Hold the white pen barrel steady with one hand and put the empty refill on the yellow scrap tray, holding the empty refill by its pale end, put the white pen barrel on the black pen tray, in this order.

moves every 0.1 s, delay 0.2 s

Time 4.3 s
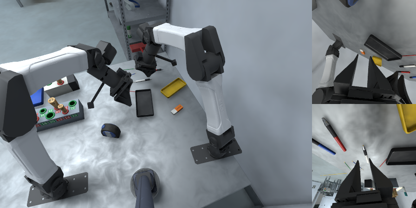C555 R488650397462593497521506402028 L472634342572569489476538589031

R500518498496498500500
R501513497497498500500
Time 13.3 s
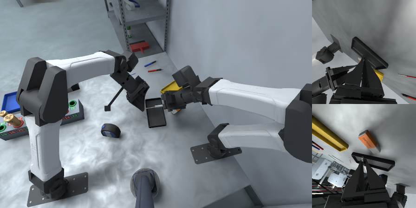C555 R514650351446581523517538409009 L482645340566572476472553580003

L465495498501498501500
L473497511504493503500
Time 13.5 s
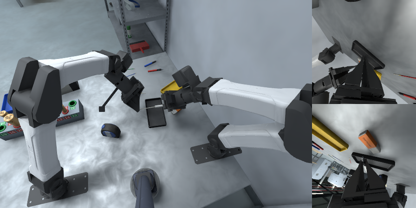C555 R514650351446581523517538409009 L475644339565572476472553580003

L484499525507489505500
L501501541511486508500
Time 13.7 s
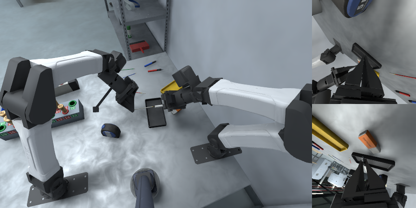C555 R514650351446581523517538409009 L472644339566572477470553580003

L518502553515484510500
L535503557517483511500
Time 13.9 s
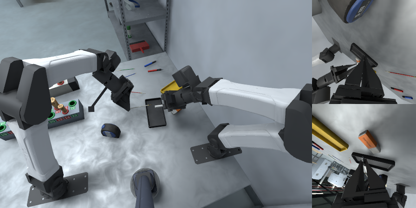C555 R514650351446581523517538409009 L469644341565574481466550580003

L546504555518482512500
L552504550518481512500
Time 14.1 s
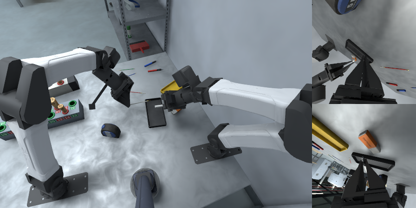C555 R514650351446581523517538409009 L472643348563577490460543581003

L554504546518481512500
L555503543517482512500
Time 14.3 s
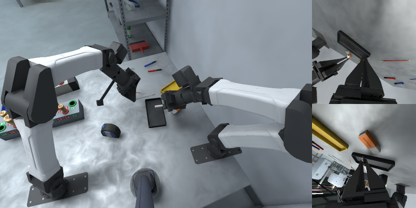C555 R517651354446581523517538409009 L482644357559581500453534581003

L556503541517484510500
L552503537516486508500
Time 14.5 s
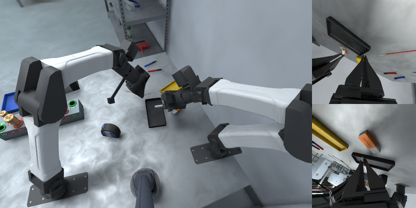C555 R517651354446581523517538409009 L491644363555583511447525581003

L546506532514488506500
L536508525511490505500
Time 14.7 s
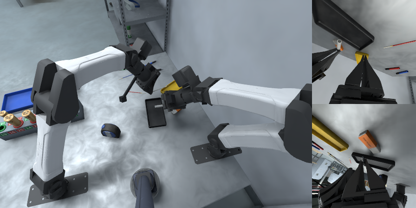C555 R517651354446581523517538409009 L501644368551584521441516579003

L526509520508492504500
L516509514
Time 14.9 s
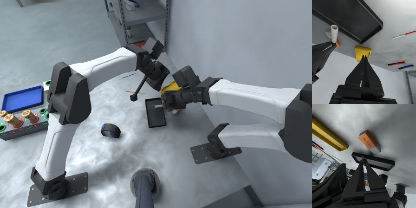C555 R517651354446581523517538409009 L509645372548583528438509578003

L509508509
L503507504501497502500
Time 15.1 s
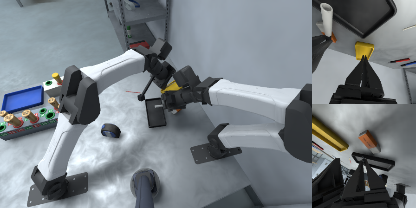C555 R517651354446581523517538409009 L514646375546582534436505576003

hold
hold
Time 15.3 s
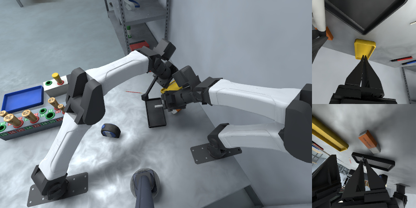C555 R514650351446581523517538409009 L513646375546582536435503576003

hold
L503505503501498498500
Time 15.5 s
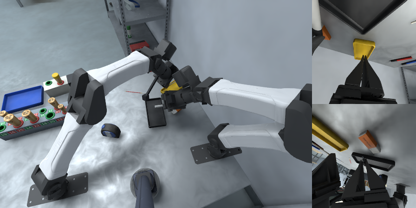C555 R514650351446581523517538409009 L512647375545582536434503575003

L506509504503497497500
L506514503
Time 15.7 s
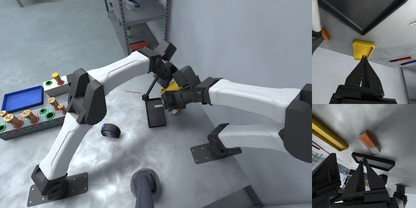C555 R514650351446581523517538409009 L512647375544582536434503575003

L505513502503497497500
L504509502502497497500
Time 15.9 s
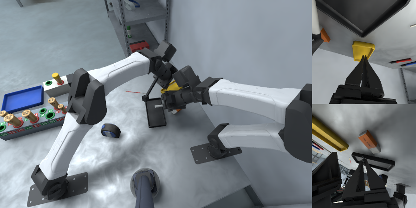C555 R514650351446581523517538409009 L512650374544582536434503575003

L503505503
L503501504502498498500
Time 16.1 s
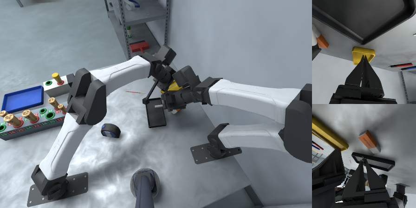C555 R514650351446581523517538409009 L512653374544582536433503574003

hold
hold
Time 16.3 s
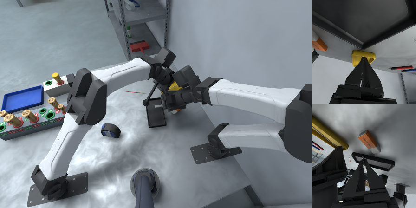C555 R514650351446581523517538409009 L512655374544582536433503574003

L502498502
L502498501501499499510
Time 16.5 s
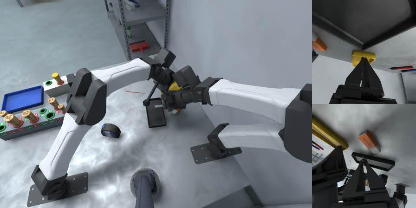C555 R514650351446581523517538409009 L513655374544582537432503574003

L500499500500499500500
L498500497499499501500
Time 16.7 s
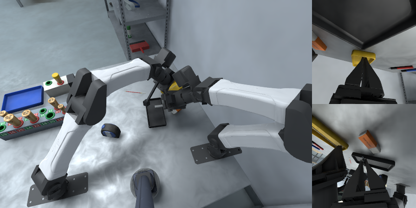C555 R514650351446581523517538409009 L513655374544582537432503574009

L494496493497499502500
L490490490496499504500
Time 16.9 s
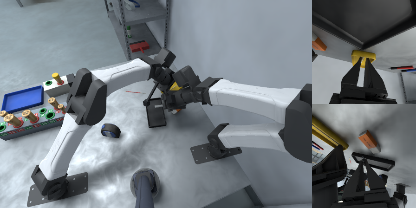C555 R514650351446581523517538409009 L513655374544582537432503574013

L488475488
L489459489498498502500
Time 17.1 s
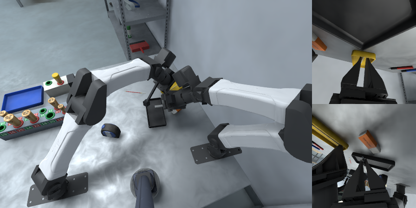C555 R514650351446581523517538409009 L512654373544582536432503574013

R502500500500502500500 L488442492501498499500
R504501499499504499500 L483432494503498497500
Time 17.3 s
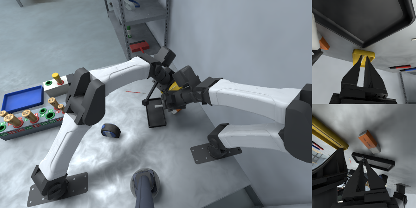C555 R514650351446581523517538409009 L511650372543583536432503574013

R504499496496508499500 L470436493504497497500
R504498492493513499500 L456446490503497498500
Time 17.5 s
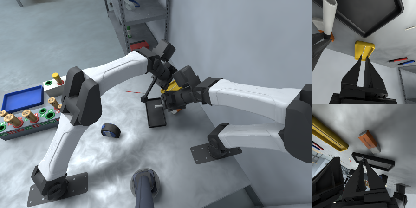C555 R514650351446581524517538409009 L510639372544581538432503573013

R503495490488520499500 L439465485500497500500
R502493489485526499500 L430481480498497501500
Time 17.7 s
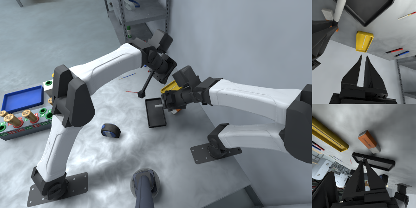C555 R517650353447581524514536408009 L507630374545579541430503571013

R501492489482533498500 L429491479498497502500
R498491489480537498500 L436495481499497501500
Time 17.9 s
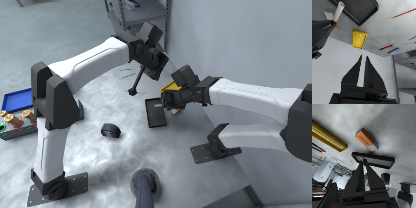C555 R514648350449582525506532405009 L493625369543580542428503569013

R496491489480540499500 L450495488500498500500
R495491489481542499500 L463495493501499499500
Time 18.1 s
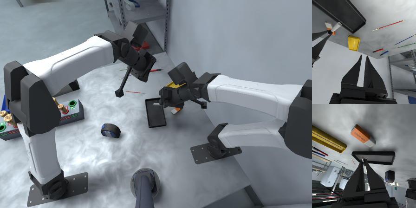C555 R512647349452584525493524403009 L482625365541582541426503567013

R494494488482543500500 L477496497
R492496488484543500500 L486497498502500499500
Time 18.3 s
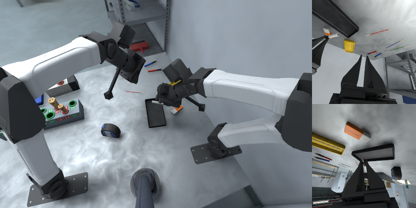C555 R511645348456586525476516404009 L475625363539582542424503565013

R492500488485544500500
R491502488486544500500
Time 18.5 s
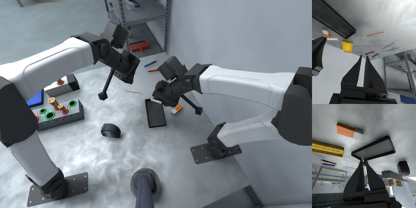C555 R509644347460588526460509409009 L471624363539582542424503565013

R491505489488545501500 L501497502
R491507489489545501500 L501497502
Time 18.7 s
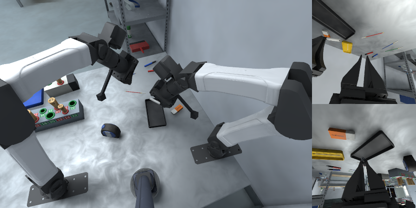C555 R507644345465590527444503417009 L471624362539582542424503565013

R491508490491543501500 L501497501501501499500
R491508491493540501500
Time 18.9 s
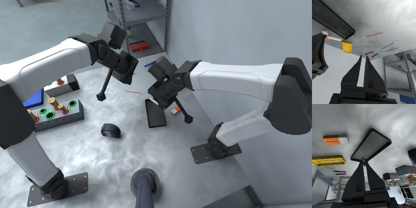C555 R508645346470591528430499429009 L474625365539582542424503564013

R492507492495535501500
R493507494496529501500
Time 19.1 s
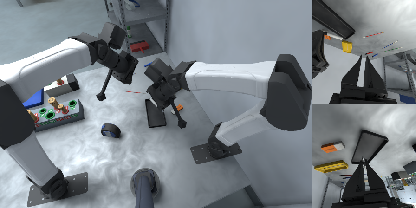C555 R503646342475592529418496443009 L471624363539582542424503565013

R495506496497523501500
R496505497498517501500
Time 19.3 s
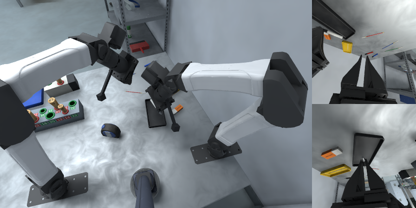C555 R502647341479593531411494455009 L471624363539582542424503565013

R497503498
R498503498500507500500
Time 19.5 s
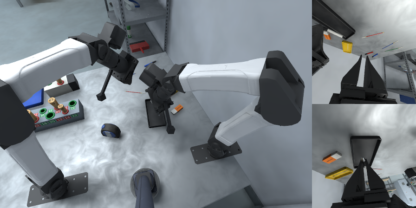C555 R501648340481593531407493463009 L471624363539582542424503565013

R499502498
R500502499500503499500
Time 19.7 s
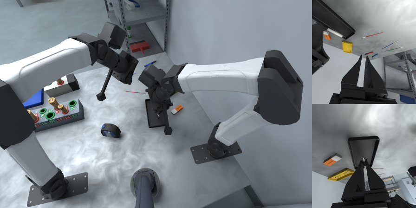C555 R501648340481593531406493466009 L471624363539582542424503565013

hold
hold
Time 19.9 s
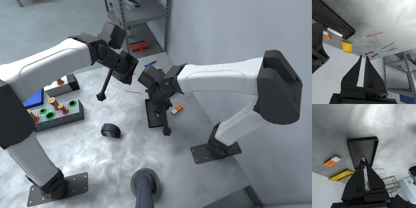C555 R500648339482593532406493467009 L471624363539582542424503565013

R496503504501502501500
R493507507502502503500
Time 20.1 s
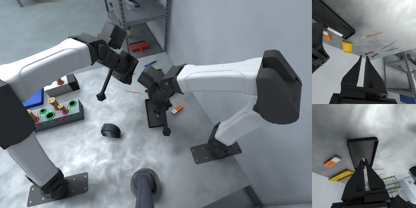C555 R500649339482593532406493467009 L471624363539582542424503565013

R494514507502503502500
R497520506501502501500
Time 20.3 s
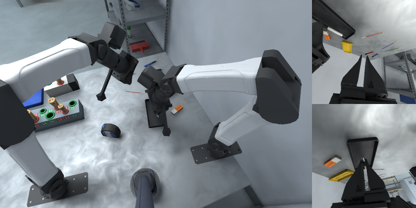C555 R503650342482593531406493468009 L474625365539582542424503564013

R499520504
R500517503501502500500
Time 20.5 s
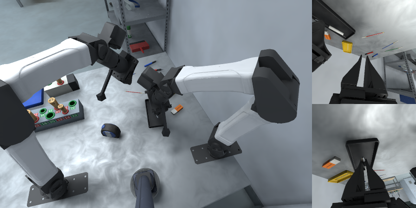C555 R500653340483593531405494469009 L471624363539582542424503565013

R499512502
R499508502501501501500
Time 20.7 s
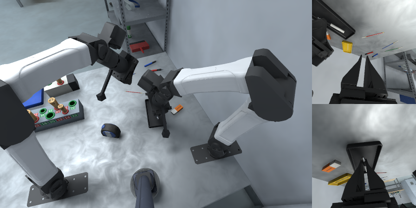C555 R501655340484594531405494469009 L471624363539582542424503565013

hold
hold
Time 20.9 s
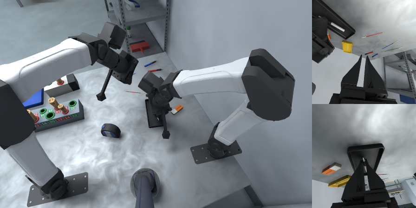C555 R501657340484594531405494469009 L471624363539582542424503565013

hold
hold
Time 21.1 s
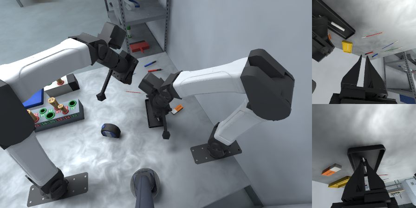C555 R501657340484594531405494469009 L471624363539582542424503565013

R500502500500501499511
R504501498499501498500
R508498495498501496500
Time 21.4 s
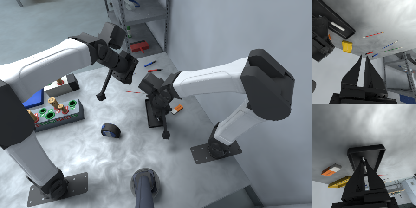C555 R501657340484594531405494469009 L471624363539582542424503565013

R514493492496501494500
R515481490496500494500
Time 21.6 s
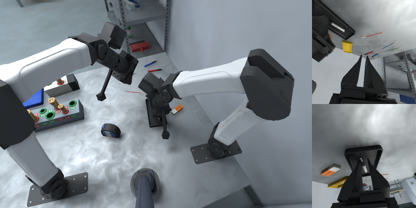C555 R501657340484594531405494469020 L471624363539582542424503565013

R514469491497498496500
R516457493500497501500
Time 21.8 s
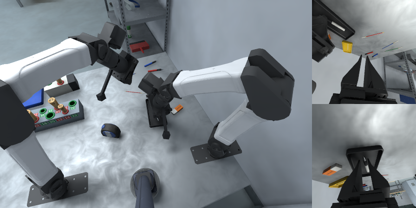C555 R502655339486594530405496469020 L471624363539582542424503565013

R522451494502497504500
R529453496503498505500
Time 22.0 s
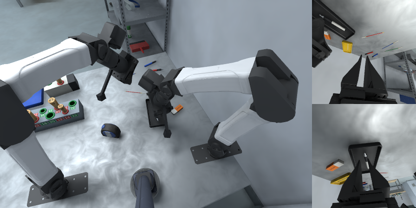C555 R503649339484594531405494469020 L471624363539582542424503565013

R532461497503499504500
R530472498502500503500
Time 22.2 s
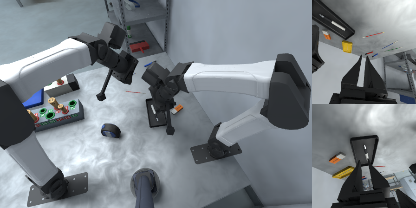C555 R505641340479592534406490469020 L471624363539582542424503565013

R525480498501500502500
R518487498
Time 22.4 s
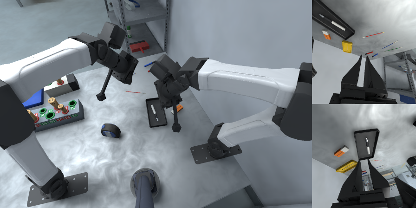C555 R513636342477590537406488469020 L474625365539582542424503564013

R512492498500499500500
R507496498
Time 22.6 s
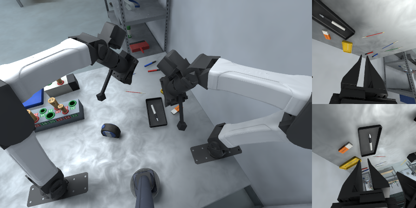C555 R516633343476589538405487470020 L474625365539582542424503564013

hold
hold
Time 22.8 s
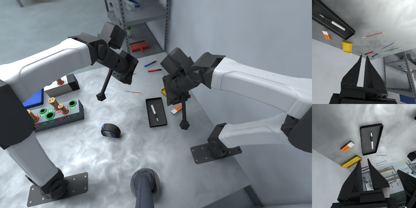C555 R514632340476589538405487470020 L471624363539582542424503565013

hold
hold
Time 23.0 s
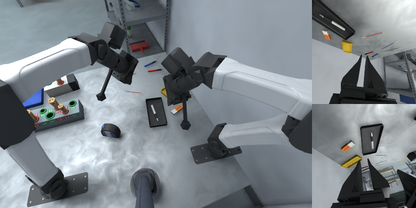C555 R514632340476589538405487470020 L471624363539582542424503565013

hold
hold
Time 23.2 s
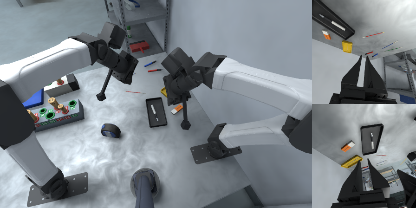C555 R514632340476589538405487470020 L471624363539582542424503565013

hold
hold
